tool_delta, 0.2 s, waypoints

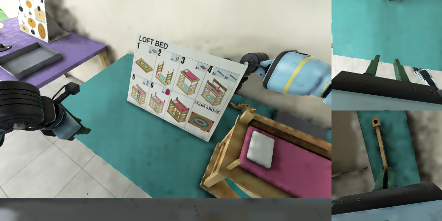R 244 470 457, -33 93 18, 55 3 84, 7. L -281 388 228, -3 94 34, 75 24 -61, 40. Base. Head 0 53. Camera 504, 0 80 60, 100 0 0

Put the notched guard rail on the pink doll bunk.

R535506428500500501493 L500501499 B500500500 E500500
